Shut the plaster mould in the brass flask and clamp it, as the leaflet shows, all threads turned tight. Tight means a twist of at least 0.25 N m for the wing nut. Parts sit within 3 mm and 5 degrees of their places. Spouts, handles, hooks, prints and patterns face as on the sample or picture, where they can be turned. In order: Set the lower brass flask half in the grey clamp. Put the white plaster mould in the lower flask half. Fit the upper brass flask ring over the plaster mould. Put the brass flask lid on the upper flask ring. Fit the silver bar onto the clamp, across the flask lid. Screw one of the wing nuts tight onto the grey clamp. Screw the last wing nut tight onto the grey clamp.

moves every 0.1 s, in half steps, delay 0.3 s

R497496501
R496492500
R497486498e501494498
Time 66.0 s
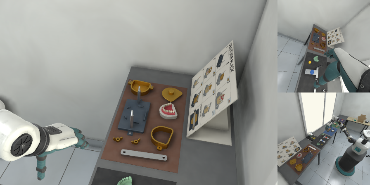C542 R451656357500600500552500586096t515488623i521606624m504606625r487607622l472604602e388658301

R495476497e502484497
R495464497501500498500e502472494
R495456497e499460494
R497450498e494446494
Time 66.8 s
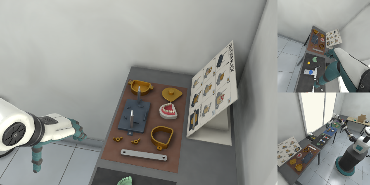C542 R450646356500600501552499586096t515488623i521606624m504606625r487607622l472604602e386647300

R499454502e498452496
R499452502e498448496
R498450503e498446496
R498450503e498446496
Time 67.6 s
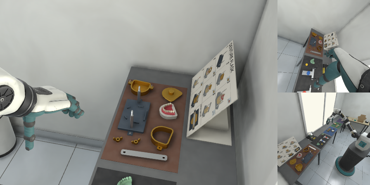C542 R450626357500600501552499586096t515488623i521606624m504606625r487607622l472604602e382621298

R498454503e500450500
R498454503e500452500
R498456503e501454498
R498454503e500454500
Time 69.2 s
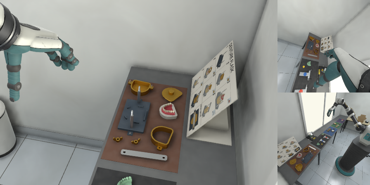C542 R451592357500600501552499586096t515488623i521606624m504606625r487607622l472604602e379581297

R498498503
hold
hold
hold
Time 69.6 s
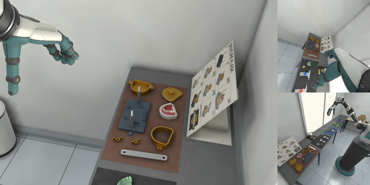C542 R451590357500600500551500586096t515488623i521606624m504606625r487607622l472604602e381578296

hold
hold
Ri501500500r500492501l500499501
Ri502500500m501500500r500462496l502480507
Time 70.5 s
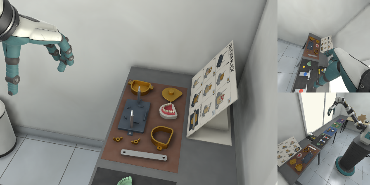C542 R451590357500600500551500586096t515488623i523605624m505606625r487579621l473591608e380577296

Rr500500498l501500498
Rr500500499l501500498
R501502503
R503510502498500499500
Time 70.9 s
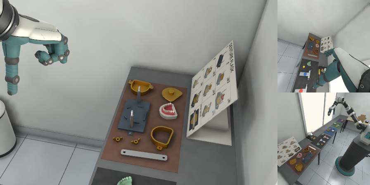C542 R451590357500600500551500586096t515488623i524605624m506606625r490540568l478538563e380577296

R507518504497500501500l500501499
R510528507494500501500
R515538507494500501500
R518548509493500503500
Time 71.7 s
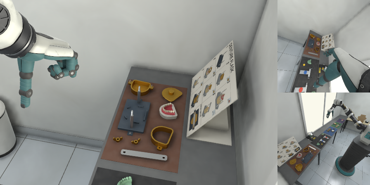C542 R454598358499600497551504586096t515488623i524605624m506606625r490540566l479539559e385584297

R519584522490498501500
R516590527490498501500
R514594530488498500500
R510596535489496498500
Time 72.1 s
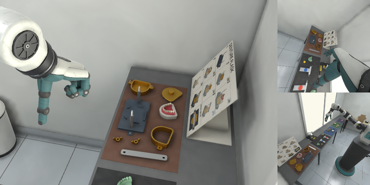C542 R459615361498599489550511586096t515488623i524605624m506606625r490540566l479539559e391594299

R507598540489496498500
R501598546492496497500e516576527
R496596550493496496500e514588530
R491594554498496496500
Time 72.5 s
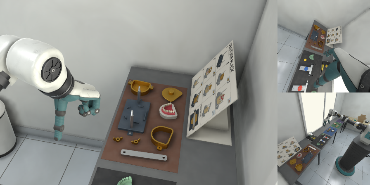C542 R463635366498598482549517586096t515488623i524605624m506606625r490540566l479539559e398611303

R488592559501494498500
R485588564503492499500
R480584571506492499500
R474580576507494500500
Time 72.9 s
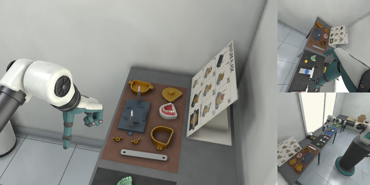C542 R463652375500598479547519586096t515488623i524605624m506606625r490540566l479539559e401627309

R469576578507494500500
R462570580507492500500
R457566582507492500500
R451560583509494501500
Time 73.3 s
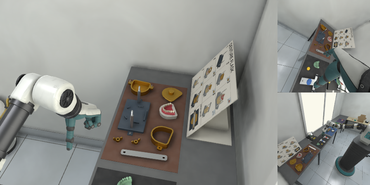C542 R459673391501598483542515589096t515488623i524605624m506606625r490540566l479539559e399648321

R447554582510494499500
R445546581508494498500
R442540579507494500500
R440534578507496500500
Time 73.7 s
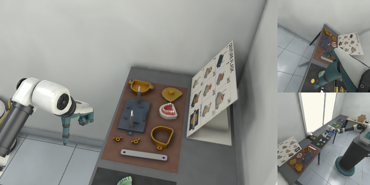C542 R450686407501599488538511592096t515488623i524605624m506606625r490540566l479539559e394664334

R439530572507496500500
R438524570507496500500
R442518565507496500500
R442512560506496502500
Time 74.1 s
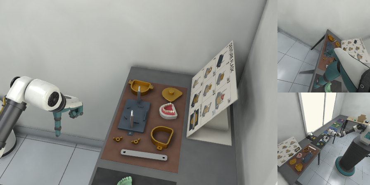C542 R440694422502600493535506594096t515488623i524605624m506606625r490540566l479539559e384676348

R445508555504496500500
R449504550504498500500
R452502545504498500500
R456500538504498500500
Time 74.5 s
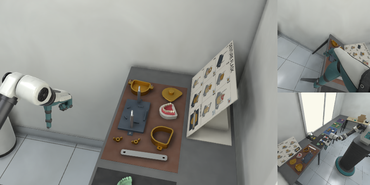C542 R429699435501600497532502595096t515488623i524605624m506606625r490540566l479539559e374683359

R460498532504498500500
R467498526
R473496520503498499500
R480496516
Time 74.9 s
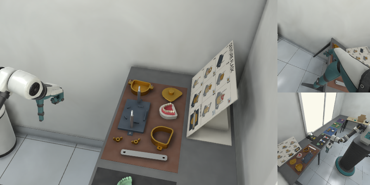C542 R419700445501600500530500595096t515488623i524605624m506606625r490540566l479539559e366686368

R486496510
hold
hold
hold
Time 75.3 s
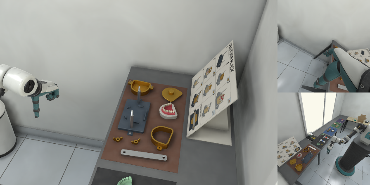C542 R414700450501600502529498596096t515488623i524605624m506606625r490540566l479539559e361687372

hold
R496496500
R494494498
R494492498
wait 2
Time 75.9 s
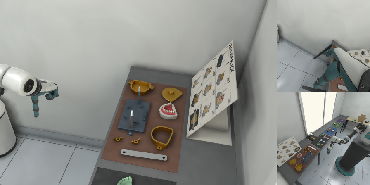C542 R413700450501600502529498596096t515488623i524605624m506606625r490540566l479539559e360687373

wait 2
B503499500
B508498500
B513496500
B517495500
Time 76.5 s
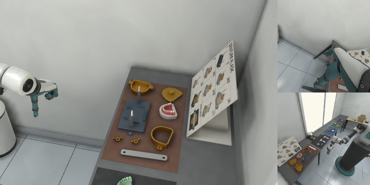C542 R413700450501600502529498596096t515488623i524605624m506606625r490540566l479539559e360687373

B522494500
B526492500
B529491500
B533490500
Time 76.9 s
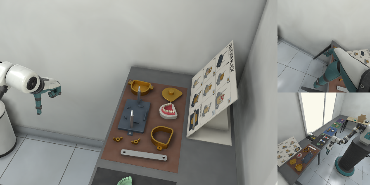C542 R417699453501600502529497596096t515488623i524605624m506606625r490540566l479539559e364687376

B536489499
B540488499
B542488500
B544487500
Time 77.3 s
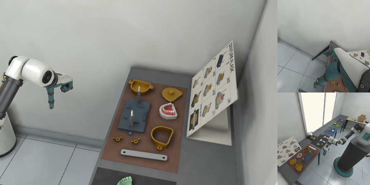C542 R425699461501600502529498596096t515488623i524605624m506606625r490540566l479539559e374687385

B547486500
B548486500
B550485500
B550485499
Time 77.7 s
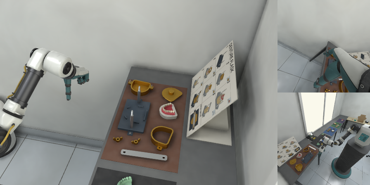C542 R440699474501600502530498595096t515488623i524605624m506606625r490540566l479539559e388687397

B550485499
B551485500
B550485500
B549485500
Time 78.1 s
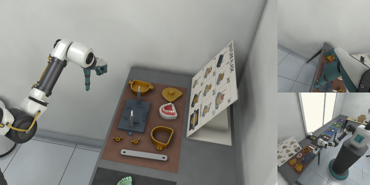C542 R455699488501600502530498595096t515488623i524605624m506606625r490540566l479539559e404687412

B546486499
B546487499
B543488500
B541488500
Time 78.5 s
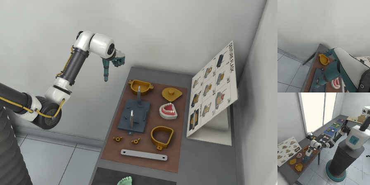C542 R472700503501600502530498595096t515488623i524605624m506606625r490540566l479539559e421687427

B538488500
B534489500
B531491500
B527492500
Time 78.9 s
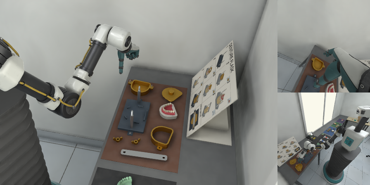C542 R487699516501600502530498595096t515488623i524605624m506606625r490540566l479539559e435687440

B523493500
B518495500
B514496499
B510497500
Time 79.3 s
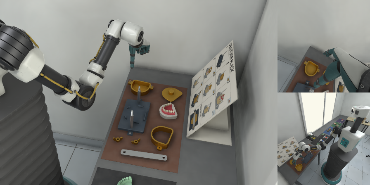C542 R500700527501600502530498595096t515488623i524605624m506606625r490540566l479539559e446687450

hold
hold
hold
hold
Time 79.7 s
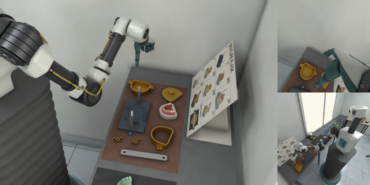C542 R504699532501600502530498595096t515488623i524605624m506606625r490540566l479539559e451687454

hold
hold
hold
hold
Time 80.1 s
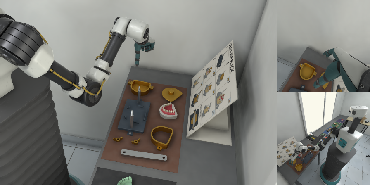C542 R504699531501600502530498595096t515488623i524605624m506606625r490540566l479539559e451687455

hold
hold
hold
hold
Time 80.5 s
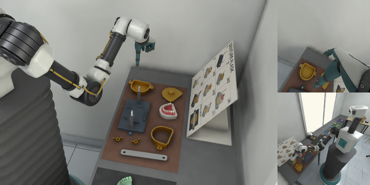C542 R505700532501600502530498595096t515488623i524605624m506606625r490540566l479539559e451687455

R497514501
R496536500
R496568500
R497592498
R496604500
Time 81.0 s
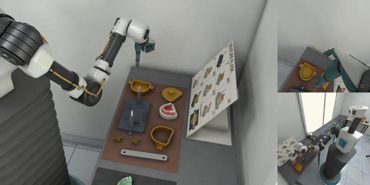C542 R505702532501600502530498595096t515488623i524605624m506606625r490540566l479539559e451687455

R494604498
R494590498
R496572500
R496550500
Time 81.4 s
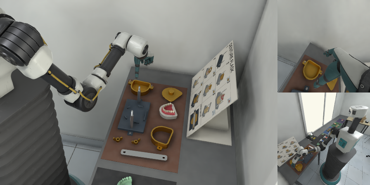C542 R504721532501600502530498595096t515488623i524605624m506606625r490540566l479539559e447691451

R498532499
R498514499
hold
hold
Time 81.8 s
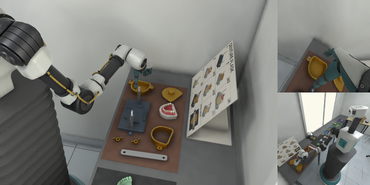C542 R504735532501600502530498595096t515488623i524605624m506606625r490540566l479539559e444693449

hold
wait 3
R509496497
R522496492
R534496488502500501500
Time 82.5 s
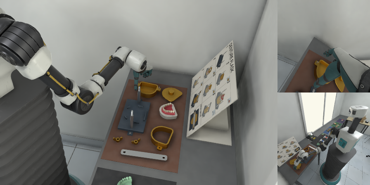C542 R504736532501600502530498595096t515488623i524605624m506606625r490540566l479539559e444693449

R538498486
R532506487
R519514493501498498500
R507530497
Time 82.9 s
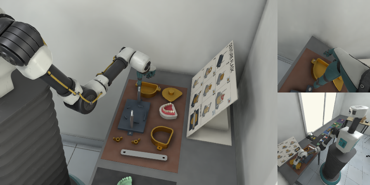C542 R508736531500600502530498595096t515488623i524605624m506606625r490540566l479539559e447692449

R500542500
R497540501
R497526501
R498510499
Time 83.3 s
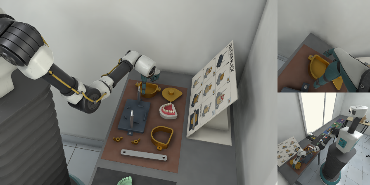C542 R513740529501600503529497596096t515488623i524605624m506606625r490540566l479539559e451690448

hold
hold
hold
Rt500511501i500485501m500488500
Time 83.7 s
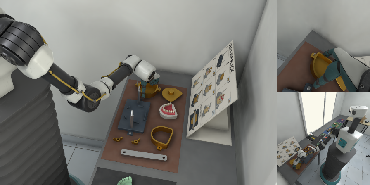C542 R513746529501600503529497596096t515488623i524605624m506606625r490540566l479539559e450690449

hold
Rt500513501m500488500
Rt500503501i500500501m500501500
R497496498t501519503i499493502m500495501r500500498l500500498
Rt502535501i499485502m500487500r500500497
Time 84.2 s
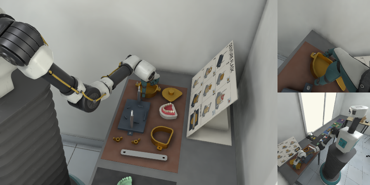C542 R513746529501600503529497596085t515496624i524596625m506597625r490540566l479539559e450690449

Rt502542498i498479501m500482499r500500497l501500497
Rt502539497i499478501m500481498r500500497
Rt502540496i499477500m500480498r500500497l501501498
Rr500500497l500500498
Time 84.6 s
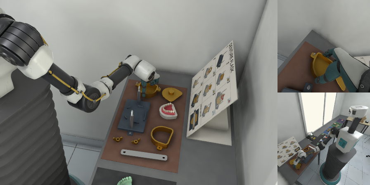C542 R513746529501600503529497596083t515499625i524596626m506597626r490540565l479539558e450690449

Rr500500497l500500498
R497494501
R497484501500504500500i498478501r500501497l500501498
R498468499500512500500
R498440499501522498500
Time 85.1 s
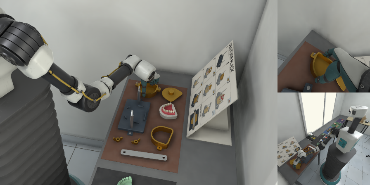C542 R513746529501600503529497596081t515500625i524596625m507596626r490540560l479540554e450690449

R497410501501534498500r500501499l500501498
R494386498501544498500
R492382490500552500500
R489392474500558500500r499501499
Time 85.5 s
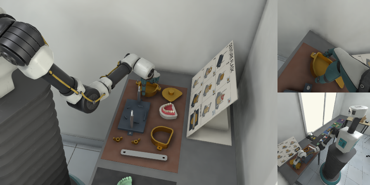C542 R513742529500600502536498593081t515500625i524596626m507596626r490541558l479541552e449691448

R482412458500560500500
R477436440501560498500
R471454424500562500500
R467470412498562499500
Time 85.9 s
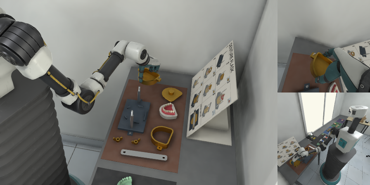C542 R512722527501600502566497575081t515500625i524596626m507596626r490542557l478541551e444693449

R464478405498562499500
R464486405498560499500
R464490408497560501500
R468496417497554501500
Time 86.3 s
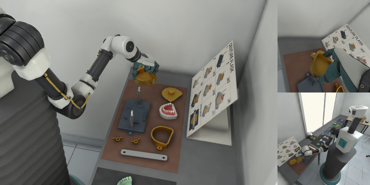C542 R507713512502600502591497541081t515500625i524596626m507596626r490542556l478542551e435697446

R474500430498548499500
R479508451498538499500
R489512474498526499500
R495510490499516502500
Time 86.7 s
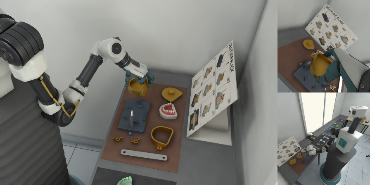C542 R501712494503600501600497502081t515500625i524596626m507596626r490542556l478542551e427700439

R497502498
hold
hold
hold
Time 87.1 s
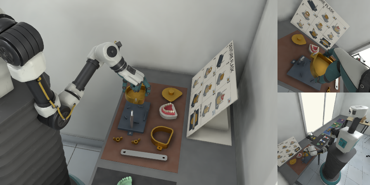C542 R498715487503600500598497481081t515500625i524596626m507596626r490542556l478542551e424700437

hold
hold
Rt503539497m499480499r500501499
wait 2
R497510501
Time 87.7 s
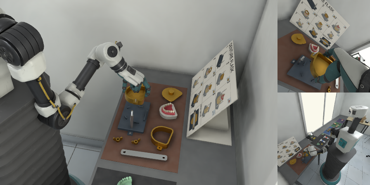C542 R498715487503600500598497481081t515500625i524596626m506596626r490542556l478542551e424700437

R500530500498500499500
R500556500
R500568500498498499500
R497574501
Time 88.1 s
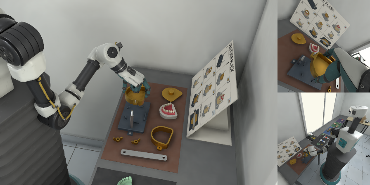C542 R498717487503600500598497481081t516500625i523596626m506596626r490543556l478542551e424700437

R500568500
R499550502t500540497m500481498
R500534500
R497520501500500500500
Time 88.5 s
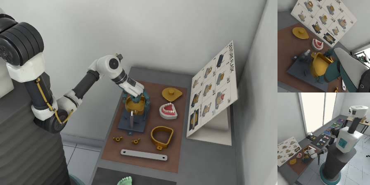C542 R499732487503600499598497482081t516500625i523596626m506596626r490543556l478542551e422701433

R497514501
R497510501
R498510499
hold
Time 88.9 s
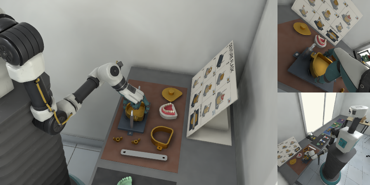C542 R499740488502600499598497482081t516500625i523596626m506596626r490543556l478542551e421701432

hold
R497496501
hold
hold
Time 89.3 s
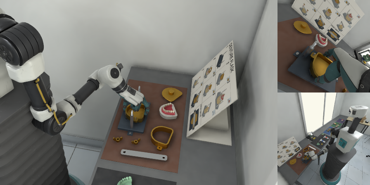C542 R499743487503600499598497482081t515500625i524595626m506596626r490543556l478542551e421701431

R497498501t500520501i500489501m500490500
R497494501500498500500t501500500i500500501m500499500
R500478500500490500500t500498500i500502500m500502500
R504462500500476500500t500497500i500504500m500504500
R518454502500456500500t499493499i500505500m500509500r500499502l500499501
R533458505499440502500t500493499i500507499r500498506l500498505
R547466504499430502500r500499504l500499504
R555474507502426501500m500501499r500498504l501498504
